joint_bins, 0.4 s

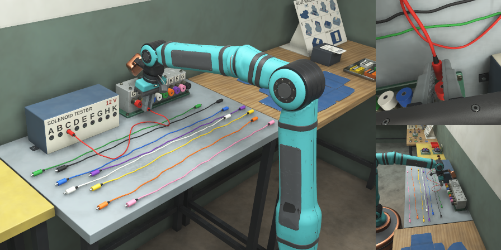R joints 14 6 97 0 67 1, 733 -162 66, 17 -4 -99, 25 97 0, 13. Camera -126 1131 865, 41 -77 -49, -86 -50 6

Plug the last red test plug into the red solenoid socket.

128 131 124 128 129 128 0
